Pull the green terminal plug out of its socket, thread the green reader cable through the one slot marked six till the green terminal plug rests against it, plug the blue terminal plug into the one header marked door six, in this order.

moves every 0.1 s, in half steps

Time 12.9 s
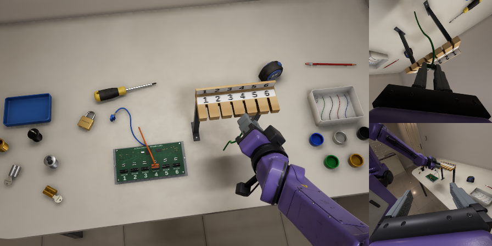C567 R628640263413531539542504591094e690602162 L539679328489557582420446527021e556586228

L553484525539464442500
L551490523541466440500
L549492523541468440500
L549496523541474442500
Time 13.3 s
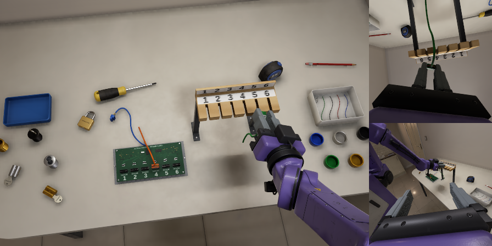C567 R628640263413531539542504591094e690602161 L547678332488541590404473499021e561588231

L549496523541478448500
L543498518534484460500
L533498514526490471500
L522498509517494483500
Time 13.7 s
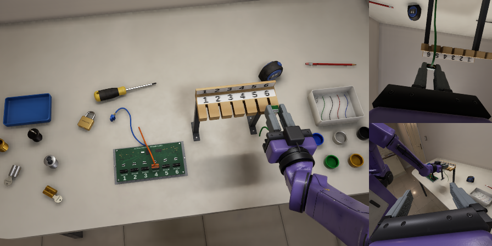C567 R628640263413531539542504591094e690602161 L554677335487527596401497488021e564592237

L512498505
hold
L502500500502500498500
hold
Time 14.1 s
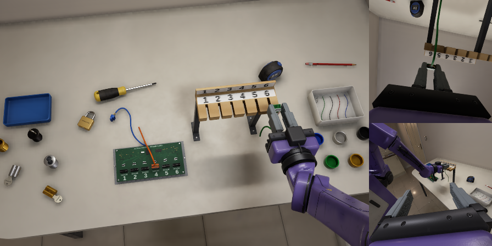C567 R628640263413531539542504591094e690602161 L555677336487524596401500487021e565593238

hold
hold
hold
hold
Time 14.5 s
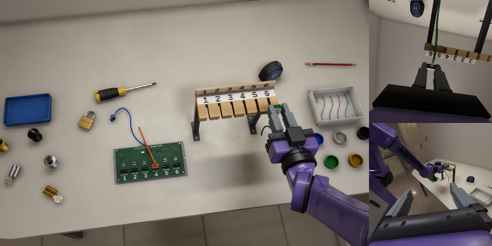C567 R628640263413531539542504591094e690602162 L555677336487524596401500487021e565593239

hold
hold
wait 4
L499506514
L498510528500502500500
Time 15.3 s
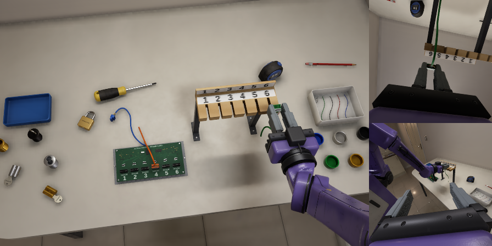C567 R628640263413531539542504591094e690602161 L555677336487524596401500487021e565593239

L498514540
L498514542
L496512542
L496508538
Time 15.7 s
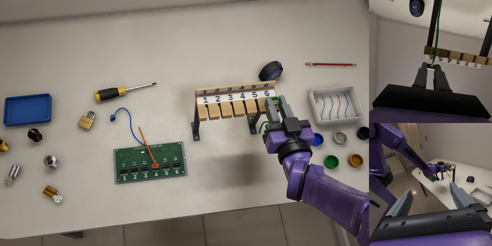C567 R628640263413531539542504591094e690602161 L554679343488524596401500488021e565595245

L496508534
L496508530
L497512524
L497516516
